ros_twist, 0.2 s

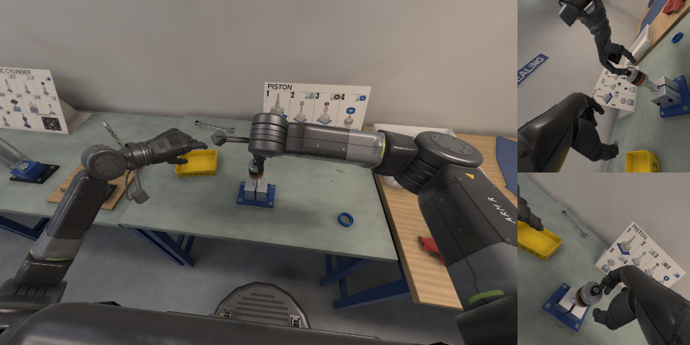R 459 37 206, 0 0 -100, 100 5 0, 35, tips 15 22 124, 23 73 126, 7 71 125, -10 40 66, -21 39 60. L 462 243 221, 59 -15 -79, -40 79 -46, 43, tips 15 -7 125, 15 -86 126, 6 -44 74, -10 -40 66, -22 -39 60. Base. Head 6 50. Camera 75 5 639, 62 6 -78, 10 -100 0

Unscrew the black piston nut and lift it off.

right_twist: {linear: {x: 0.070, y: 0.130, z: -0.004}, angular: {x: 0.00, y: 0.00, z: 0.00}}
right_gripper: {position: 0.034}
right_thumb: {thumb_x: 0.000, thumb_y: 0.000, thumb_z: 0.000}
right_index: {index_x: 0.000, index_y: 0.000, index_z: 0.000}
right_middle: {middle_x: 0.000, middle_y: 0.000, middle_z: 0.000}
right_ring: {ring_x: 0.000, ring_y: 0.000, ring_z: 0.000}
right_little: {little_x: 0.000, little_y: 0.000, little_z: 0.000}
left_twist: {linear: {x: -0.001, y: 0.008, z: -0.004}, angular: {x: 0.00, y: 0.00, z: 0.00}}
left_gripper: {position: 0.043}
left_thumb: {thumb_x: 0.000, thumb_y: 0.000, thumb_z: 0.000}
left_index: {index_x: 0.000, index_y: 0.000, index_z: 0.000}
left_middle: {middle_x: 0.000, middle_y: 0.000, middle_z: 0.000}
left_ring: {ring_x: 0.000, ring_y: 0.000, ring_z: 0.000}
left_little: {little_x: 0.000, little_y: 0.000, little_z: 0.000}
cmd_vel: {linear: {x: 0.000, y: 0.000}, angular: {z: 0.00}}
head: {pan: 0.00, tilt: 0.00}
